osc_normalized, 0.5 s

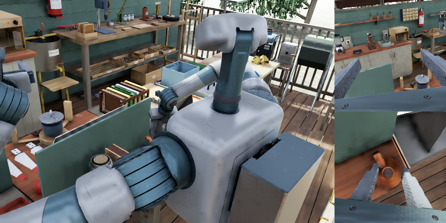R 588 -331 152, 37 -17 -91, -42 -91 0, 48. L 568 344 621, 98 -20 -7, -20 -98 3, 128. Base. Camera -254 543 918, 59 -65 -47, -71 -70 8

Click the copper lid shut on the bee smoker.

[0.005, 0.001, -0.134, 0.000, 0.000, 0.000, 0.26, 0.000, 0.000, 0.000, 0.000, 0.000, 0.000, -1.00, 0.000, 0.000, 0.000]
